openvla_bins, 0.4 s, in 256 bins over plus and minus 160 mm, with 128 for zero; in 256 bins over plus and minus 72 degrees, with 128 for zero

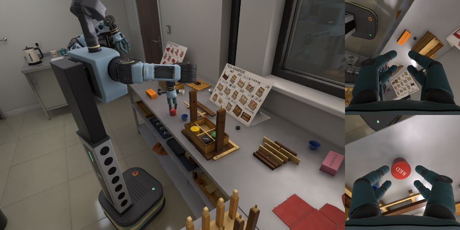R -2 -69 1351, 7 77 64, -16 -62 76, 52, tips 19 -34 131, 19 34 131, -19 34 131, -19 -34 131. L -350 -477 1439, 37 76 54, 39 -65 65, 22, tips 19 19 131, 19 -19 131, -19 -19 131, -19 19 131. Base. Camera 753, -9 -84 -54

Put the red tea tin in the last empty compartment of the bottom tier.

130 138 134 128 128 128 140 128 124 128 128 132 128 128 132 128 128 124 128 128 128 128 128 128 128 50 128 128 128 128 128 128 128 128 128 128 128 128 128 128 128
